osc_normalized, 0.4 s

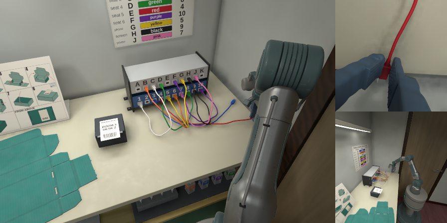R 524 -353 45, 12 -11 -99, 99 -4 12, 12. Base. Camera -94 175 724, 73 -15 -67, -22 -97 -2

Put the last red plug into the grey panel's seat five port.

[-0.213, 0.155, 0.256, 0.000, -0.001, 0.147, 0.85, 0.000, 0.000, 0.000]
